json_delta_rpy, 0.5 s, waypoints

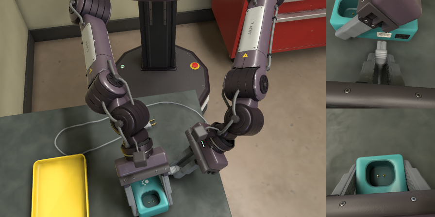R 838 -14 22, 67 21 -72, 30 -95 0, 70. L 752 47 20, 21 -66 -72, -95 -30 -1, 18. Camera 1090 9 786, -56 1 -83, 1 100 0

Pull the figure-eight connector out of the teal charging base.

{"right": {"position": {"x": -1.2, "y": 4.2, "z": -0.4}, "rotation": {"roll": -0.2, "pitch": 0.3, "yaw": 0.2}, "grip": 0.54}, "left": {"position": {"x": -12.5, "y": 2.3, "z": -1.6}, "rotation": {"roll": -0.3, "pitch": 0.1, "yaw": -0.1}, "grip": 0.00}}
